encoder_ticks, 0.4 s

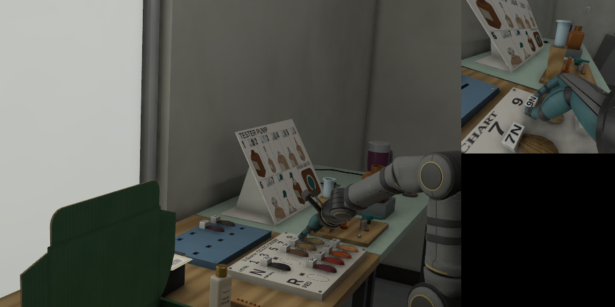R joints 31 -2 0 124 -65 16 130, 454 -265 16, 65 -1 -76, 0 -100 1, 13, tips 14 21 105, 13 55 105, 5 38 52. Torso joints 319. Base. Camera -80 1161 521, 47 -86 -19, -87 -48 5
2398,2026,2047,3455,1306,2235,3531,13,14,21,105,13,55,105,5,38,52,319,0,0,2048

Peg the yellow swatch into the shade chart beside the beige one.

2397,2024,2046,3452,1319,2237,3517,16,14,18,105,13,57,106,5,38,52,319,0,0,2048
